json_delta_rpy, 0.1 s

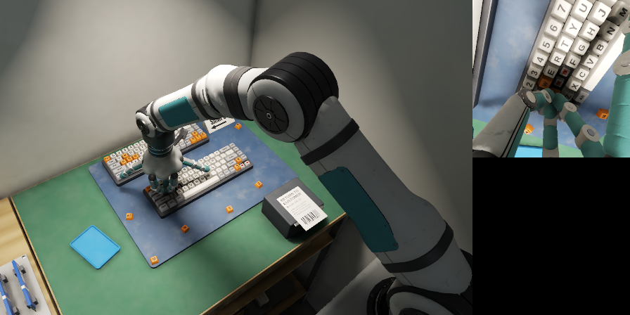R 674 104 58, 0 0 -100, -86 52 0, 1, tips 0 -7 147, 113 -37 129, 6 6 149, -7 7 148, -112 -36 129. Base. Camera 107 382 895, 48 -45 -75, -63 -77 5

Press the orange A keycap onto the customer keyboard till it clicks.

{"arm": {"position": {"x": -0.4, "y": 0.1, "z": -5.9}, "grip": 0.00, "thumb": {"thumb_x": 0.0, "thumb_y": 2.4, "thumb_z": -2.7}, "middle": {"middle_x": -2.4, "middle_y": -3.5, "middle_z": -2.3}, "ring": {"ring_x": 1.5, "ring_y": -2.2, "ring_z": -3.1}}}
